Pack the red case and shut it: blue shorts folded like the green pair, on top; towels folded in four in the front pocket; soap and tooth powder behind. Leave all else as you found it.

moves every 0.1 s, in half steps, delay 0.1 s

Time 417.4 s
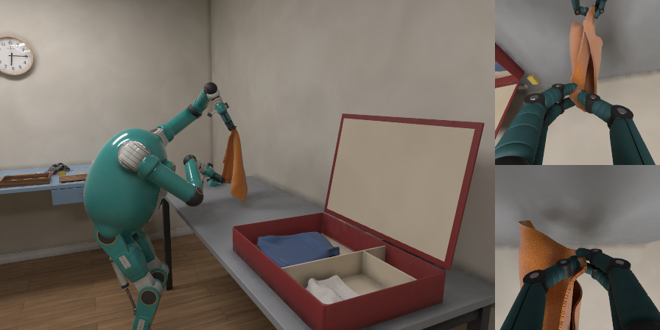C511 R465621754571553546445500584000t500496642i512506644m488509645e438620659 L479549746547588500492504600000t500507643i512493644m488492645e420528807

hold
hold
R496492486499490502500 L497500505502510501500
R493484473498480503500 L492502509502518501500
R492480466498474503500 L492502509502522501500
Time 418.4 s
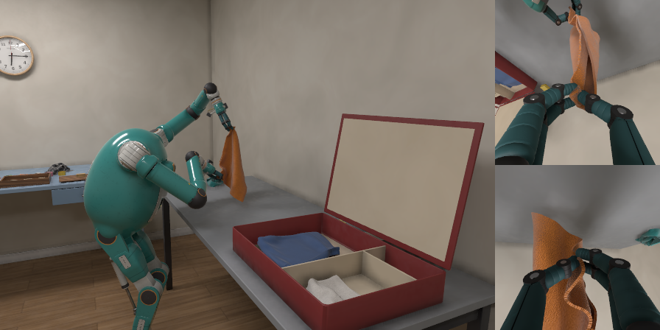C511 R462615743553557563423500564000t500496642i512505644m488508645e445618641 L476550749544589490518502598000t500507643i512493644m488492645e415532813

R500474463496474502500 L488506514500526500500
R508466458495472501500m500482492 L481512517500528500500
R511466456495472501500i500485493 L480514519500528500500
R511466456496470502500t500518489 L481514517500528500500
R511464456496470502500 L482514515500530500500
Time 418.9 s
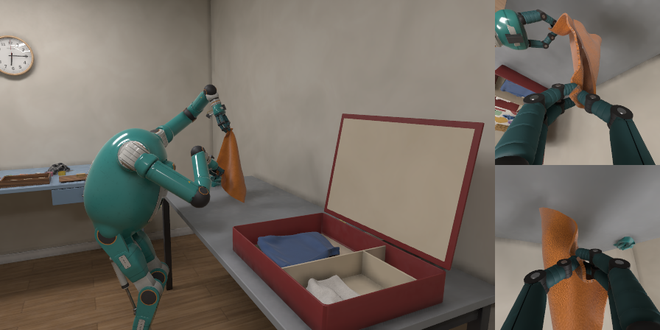C511 R462607733534561572410501543000t500496642i512505644m488508645e450610625 L472552753540589480542502591000t500507643i512493644m488492645e408535819

R511464456495472504500m500482491 L479514516499530502500
R510466458495472504500 L479514516499530502500t500480488
R512466459496470502500 L480514519500528500500
R516466461495472501500e506470469 L478516518500524500500
R519464463495474501500e507470479 L474518517503520499500
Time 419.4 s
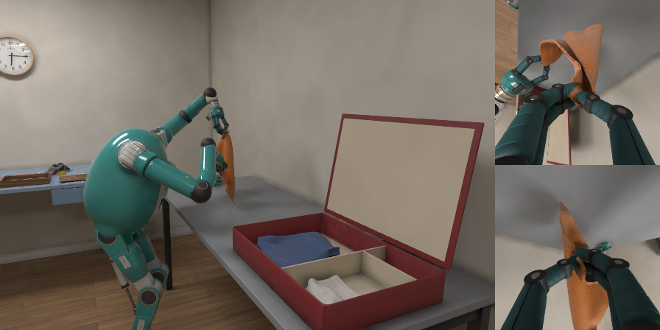C511 R465598721513564575401500517000t500496642i512505644m488508645e453601614 L467556757533589469564502576000t500507643i512493644m488493645e400538823

R523464465496476500500 L473520519503518499500
R524466466494476499500 L473520519503516499500
R522466466493476500500 L473520519503516499500
R522466466493476500500 L471520518502518501500
R522466466493476500500 L473520519502516501500
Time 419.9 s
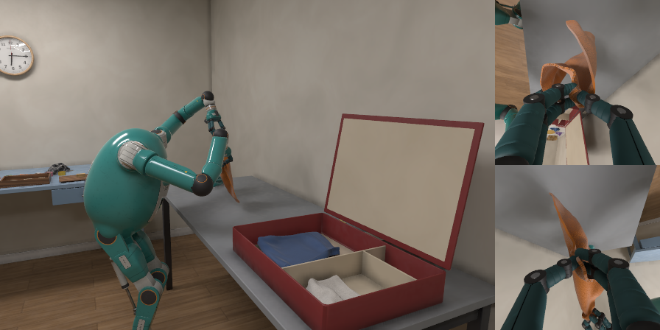C511 R470588711496568573400500494000t500496642i512504644m488508645e455592610 L459562762529590467576500565000t500507643i512493644m488493645e389540826

R522466466496476500500 L473520519503516499500
R520468472496478500500 L476518514503514502500
R516474479494482499500 L478518510504512505500
R516476484494484499500t500518489 L481518510506510506500
R516478484494484499500 L481516510506510506500
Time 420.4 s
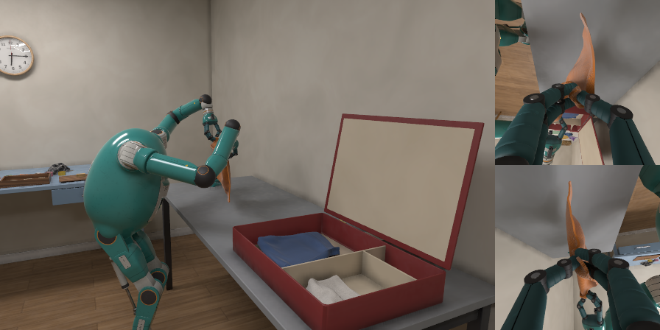C511 R475580703482572567403500474000t500497642i512504644m488508645e458584612 L452567766522591466584500554000t500507643i512493645m488493645e382540827

R517476482495484497500 L481516510504510505500
R517476482495484497500 L481516510504510505500
R516476484494484499500 L481516510504510505500
R516480484494486499500 L482516508505508503500
R509488489497492498500 L487510506503504502500
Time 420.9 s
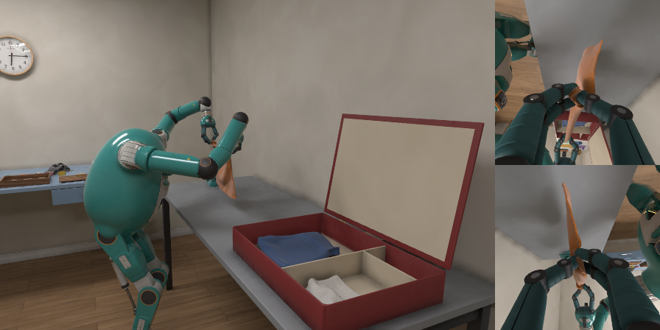C511 R479574699474576560408500460000t500497642i512504644m488508645e460576616 L447571769515593468588501547000t500507643i512493644m488493645e379540828

R504494493m500482491 L495504504
hold
L500500504502500501500
Rt500518489
hold
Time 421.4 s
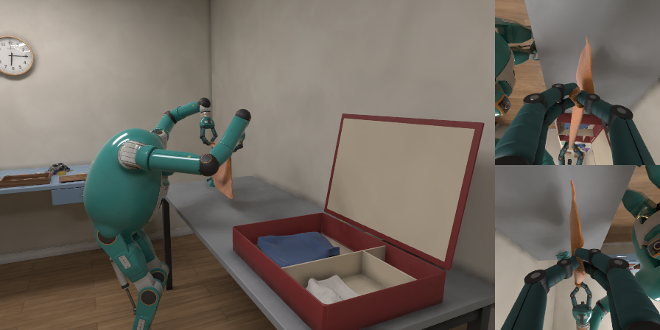C511 R479572698473576558409500458000t500497642i512504644m488508646e460575617 L446572769515594469589501545000t500507643i512493644m488493645e378540828

R502500497500500500500
hold
hold
hold
R503500495
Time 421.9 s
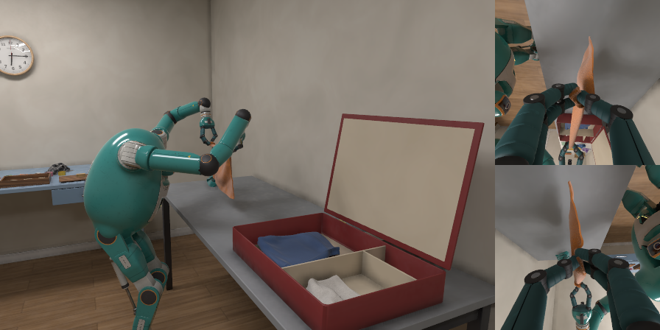C511 R479572698473576558410500457000t500497642i512504644m488508646e461575617 L446572769515594469589501545000t500507643i512493644m488493645e378540828

hold
hold
hold
hold
hold
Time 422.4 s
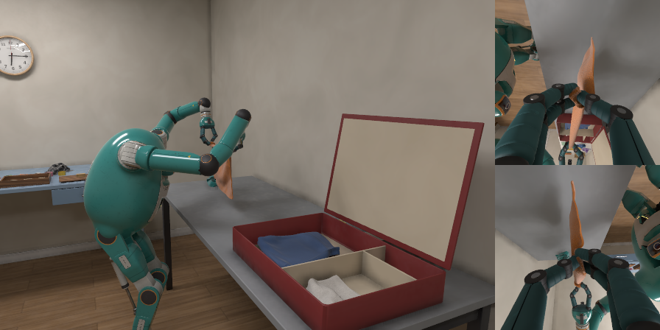C511 R479572698473576558410500457000t500497642i512504644m488508646e461575617 L446572769515594469589501545000t500507643i512493644m488493645e378540828

hold
hold
hold
hold
hold
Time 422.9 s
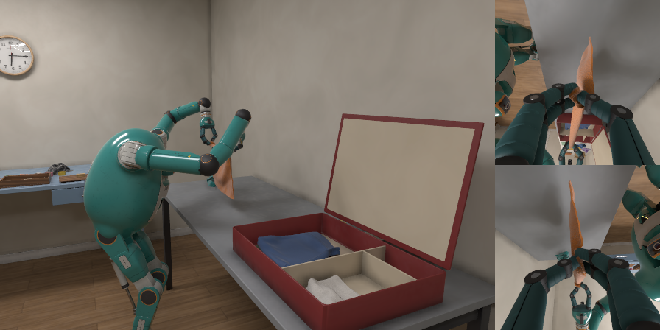C511 R479572698473576558410500457000t500497642i512504644m488508646e460575617 L446572769515594469589501545000t500507643i512493644m488493645e378540828

hold
hold
hold
hold
hold
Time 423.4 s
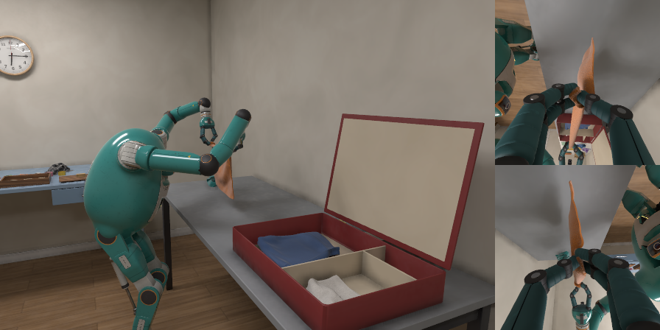C511 R479572698473576558410500457000t500497642i512504644m488508646e460575617 L446572769515594469589501545000t500507643i512493644m488493645e378540828

hold
hold
hold
hold
hold
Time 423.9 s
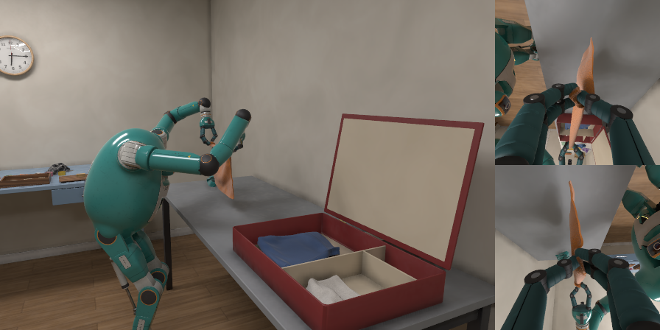C511 R479572698473576558410500457000t500497642i512504644m488508646e460575617 L446572769515594469589501545000t500507643i512493644m488493645e378540828

R493516489499502497500 L492516493500502500500
R482532483500504493500 L486534480
R478540478498504492500 L483540474499502497500
R479538481498502492500 L483538474
R478538483500502493500 L483538477498502499500
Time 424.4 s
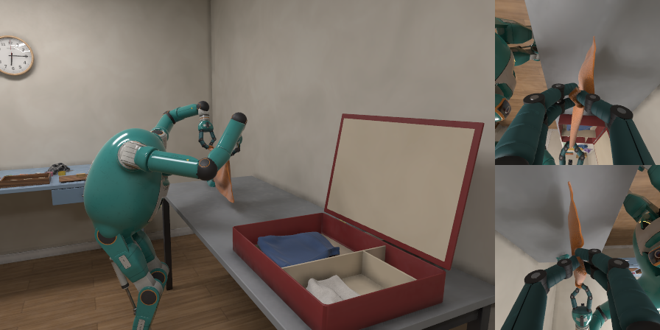C511 R476579695477578558409504459000t500497642i512504644m488508646e458581611 L443579765515593468590500544000t500507643i512493644m488493645e375540828

R478538483500504493500 L484538475497502498500
R480534482499502495500 L485534478
R482528483498500496500 L486528480
R486526485497500498500 L487524483
R487526486494500499500 L488524484
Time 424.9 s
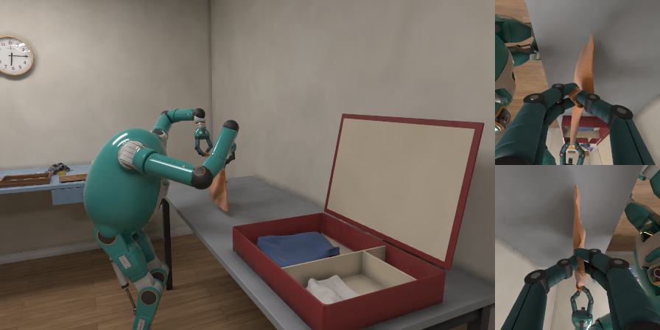C511 R470588691483580557409509460000t500497642i512504644m488508646e454587604 L439588759516593466590500543000t500507643i512493644m488493645e373540828

R486524485494500499500 L488524484
R487522486497500498500 L488524484
R496518491498500499500 L498518492
R505514499498500499500 L507514500
R512510502497500498500 L512510502
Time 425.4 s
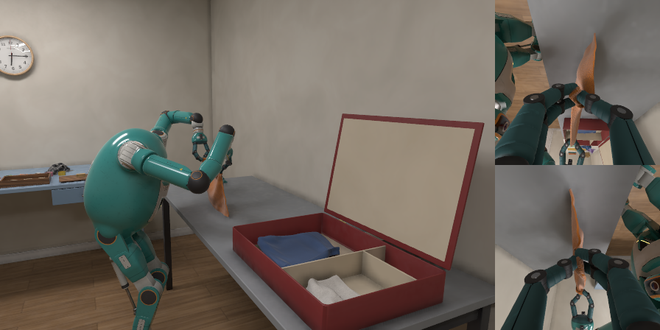C511 R468594688484583554409508460000t500497642i512504644m488508646e452590601 L437594755516593466590500543000t500507643i512493644m488493645e374540828

R514510503 L514510503
R521508507 L522510510
R529510514498500499500 L529508514
R534508517 L534508517
R537508516498500499500 L536508518
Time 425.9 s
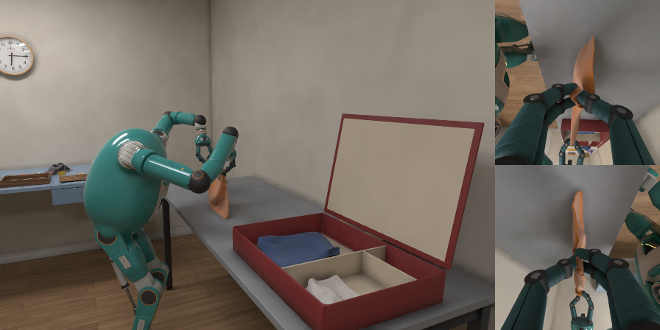C511 R474596690485584552409508460000t500497642i512504644m488508646e454589605 L443596757516593466590500543000t500507643i512493644m488493645e379541828

R535508515 L534508517
R534508517498500499500 L534508517
R532512516 L532512516
R531514515 L531514515
R530516512498500499500 L529514514
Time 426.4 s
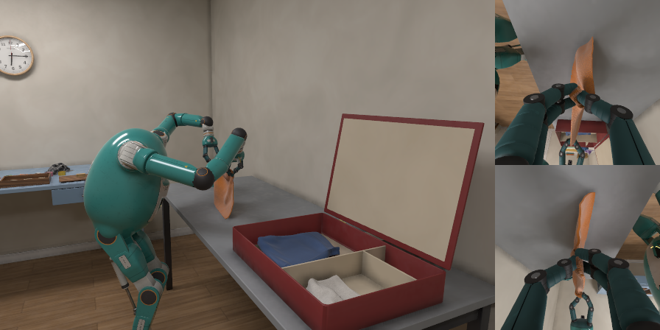C511 R483599694485584551409508460000t500497642i512504644m488508646e457588611 L452599762516593466591501542000t500507643i512493644m488493645e384543828

R530514512 L529514514
R529514514 L531514515
R527514513499502497500 L529514514
R517510507 L516510509
hold
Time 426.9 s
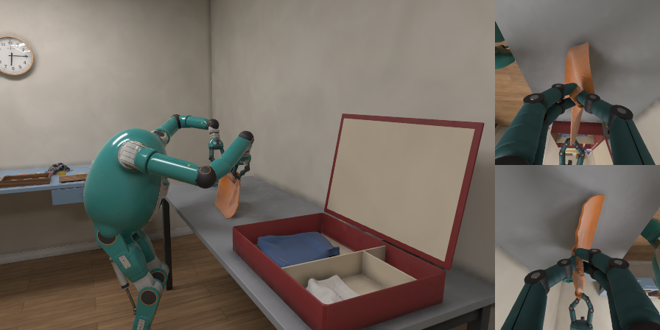C511 R491603698486585550409508460000t500497642i512504644m488508646e458587615 L460603766516593466590501543000t500507643i512493644m488493645e389546828

R500500500
hold
hold
hold
hold
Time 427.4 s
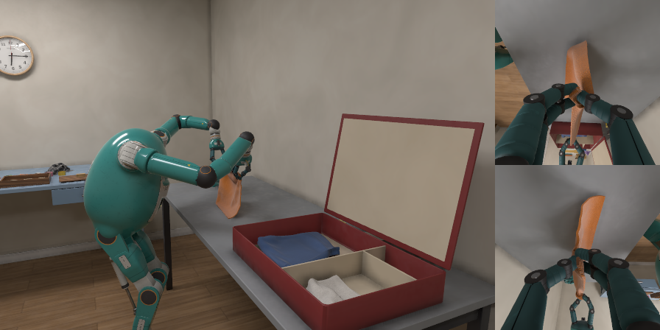C511 R491603698486585550409509460000t500497642i512504644m488508646e458587616 L460603766516593466590500543000t500507643i512493644m488493645e389546828

hold
hold
hold
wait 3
R502500501 L511500504500496504500e514496496
R505500503498502499500 L523502508497490510500
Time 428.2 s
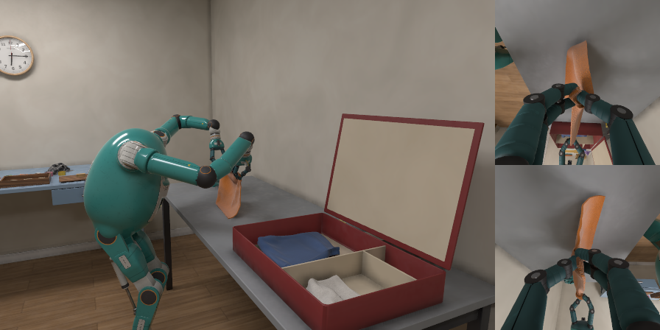C511 R491603698486585550409509460000t500497642i512504644m488508646e458587616 L460603766516593466590501543000t500507643i512493644m488493645e390545828

R508502502498504499500 L528502511496486511500
R507502504499504497500 L527506513496486511500
R505500503 L527504513495488509500
R505500503501504498500 L525504512495488509500
R507502504500506500500 L527504513498490508500
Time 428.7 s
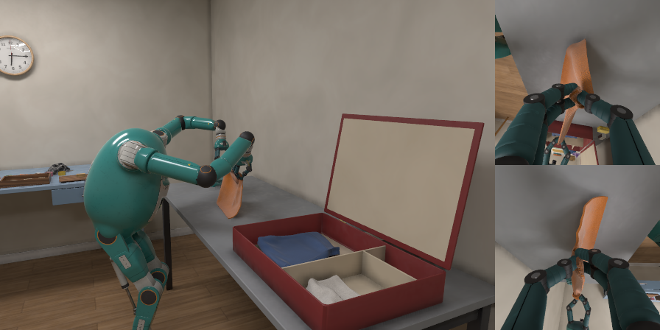C511 R493603699489586550408510463000t500497642i512504644m488508646e458587616 L467604769511593464584511553000t500507643i512493644m488492645e396547827

R507502504499508502500 L530506512499492506500
R509502505499508502500 L530506512498494503500
R509504505502508501500 L528506511498496503500
R509502505502510501500 L528506511498496503500
R510502503502510501500 L531506511498494503500
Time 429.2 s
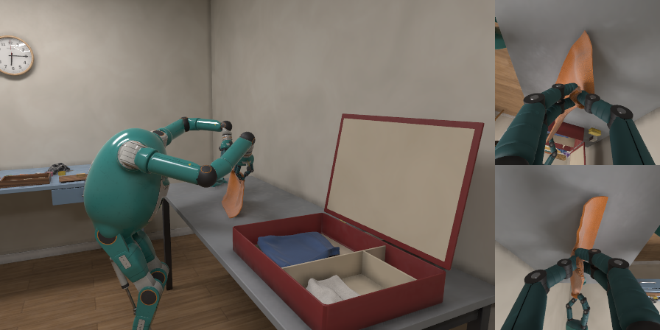C511 R495604700492585551405509470000t500497642i512504644m488508646e458587617 L475606772508592462580517558000t500507643i512493644m488492645e403550826

R510502503501508503500 L530506512500494504500
R507502504501508503500 L528506511500496504500
R505500503 L518502505
L505500503
hold
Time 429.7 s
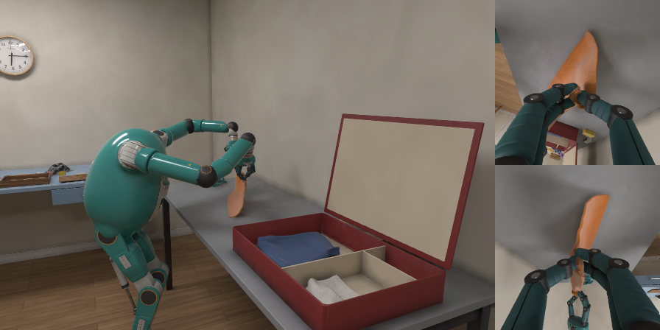C511 R497605701494585552403507476000t500497642i512505644m488508646e458587618 L481607774506592462577520560000t500507643i512493644m488492645e408552824

hold
hold
hold
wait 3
R511512501499502497500 L514512503501502498500
R520522505498504496500 L527524506503504495500
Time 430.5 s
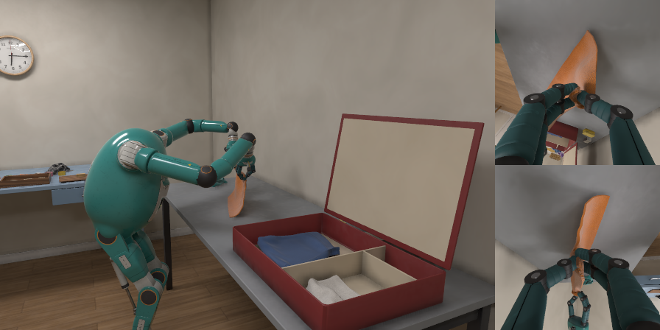C511 R498605701495585552403509476000t500497642i512505644m488508646e458588618 L482608774507592462578519560000t500507643i512493644m488492645e408552824

R525526505498504496500 L533530507502506492500
R525522505498504496500 L533528507502506492500
R525524505498504496500 L532528509504506493500
R525526505499506495500 L533528507504506493500
R525530505499504495500 L530532508503506490500
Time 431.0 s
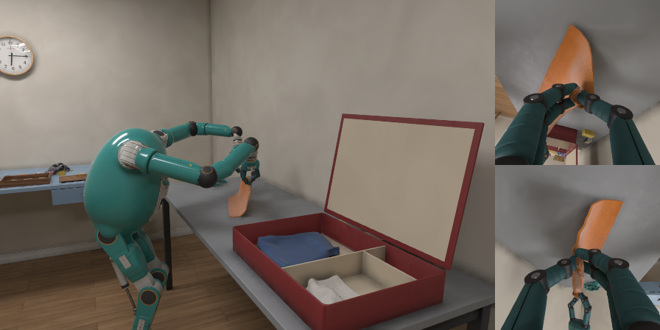C511 R505612703500586550403511480000t500497642i512505644m488508646e458589621 L491616776511593464582512555000t500507643i512493644m488492645e414557822

R525532505497504494500 L527536506504508489500
R523534504497504494500 L526538508507510488500
R523536504499504495500 L527538506507510488500
R523538504499502495500 L528538507508508486500
R525536505499502495500 L528538507508508486500
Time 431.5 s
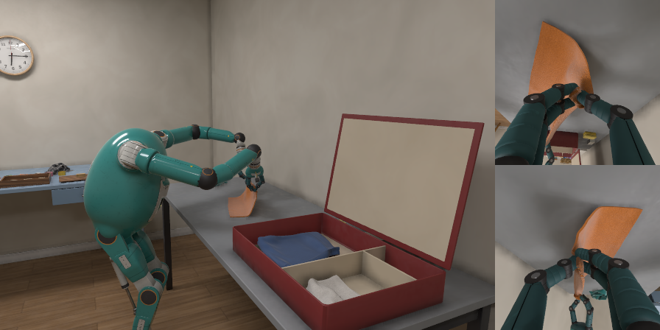C511 R512622704506587548403516483000t500497642i512505644m488508646e458592624 L499626778518593468587500548000t500507643i512493644m488493645e418562820

R523538504499504495500 L522542506508510486500
R523544504498506492500 L519544506508512486500e506512497
R523546504498504492500 L518544505509514484500
R520542505500504493500i500485492 L518540505509512484500
R512526502 L510526503
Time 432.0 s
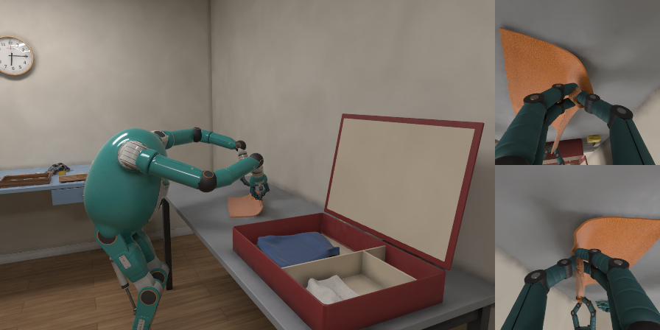C511 R518633705512588547403521486000t500497642i512504644m488508646e457595627 L504637779527592472591485538000t500507643i512493644m488493645e420566819

L503510502502502497500
hold
hold
hold
R480496495499504495500 L485492498500502496500
R460494493497506489500 L471484498502506492500
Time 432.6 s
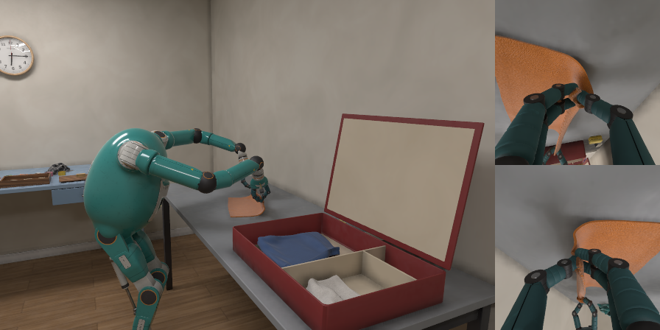C511 R518634705514587547403522487000t500497642i512504644m488508646e457597625 L505638779529592472591483537000t500507643i512493644m488493645e418566820

R449492492498506487500e487514451 L464480498501506489500
R448492494498506487500 L464484498501506489500
R448506494499508490500 L464498498503506490500
R447520493500508493500 L464514498504508489500
R448524491501506491500 L464522498504506489500
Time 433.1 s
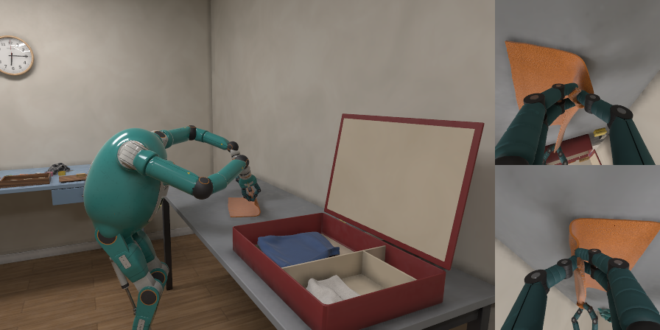C511 R505634704527586543406533493000t500497642i512504644m488508646e452602614 L495636778536589472591473531000t500507643i512493644m488493645e408562825

R449522492499506490500 L464520498505506487500
R451526493501506491500 L467524497504506489500
R456530493500504493500 L469528498504506489500
R458532492500504493500 L470532499506504490500
R460530493500506493500 L470530499505504491500
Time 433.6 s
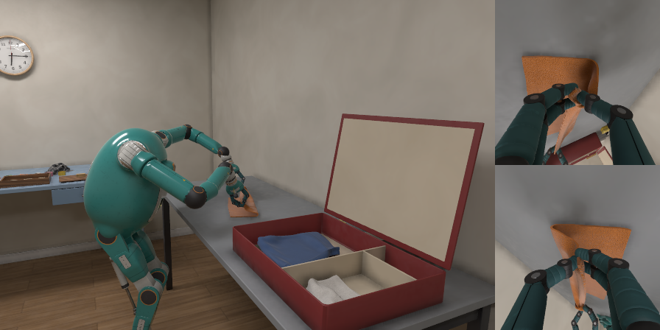C511 R492641702536584541409541498000t500497642i512504644m488508646e446609608 L486642777544585473589462525000t500507643i512493644m488493645e401561828

R466526495501504494500 L478526499502504492500
R474520497500502496500 L484520500503502495500
R480518495499502497500 L487520502503502495500
R483516497499502497500 L487518502503502495500
R489510499501502498500
